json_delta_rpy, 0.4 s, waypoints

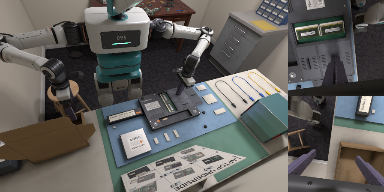R 350 -300 976, 0 0 -100, 100 9 0, 128. L 335 337 915, 0 0 -100, -100 -9 0, 4. Base. Camera 850 -126 1631, -58 25 -77, 28 95 9

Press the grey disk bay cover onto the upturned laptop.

{"right": {"position": {"x": 0.1, "y": 0.1, "z": 0.7}}, "left": {"position": {"x": 0.1, "y": 0.0, "z": -1.0}, "rotation": {"roll": 0.0, "pitch": -0.1, "yaw": 0.0}, "grip": 0.12}}
